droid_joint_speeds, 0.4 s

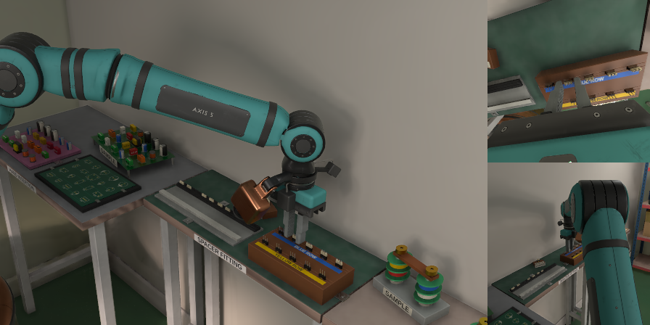R joints -1 36 71 -1 74 134, 985 20 60, -2 -1 -100, 74 -67 0, 22. Base. Camera 959 -1019 764, -7 88 -46, 100 8 1

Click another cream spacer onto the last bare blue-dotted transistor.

[0.00, -0.01, -0.02, -0.01, 0.03, 0.01, 0.80, 0.000, 0.000, 0.000]
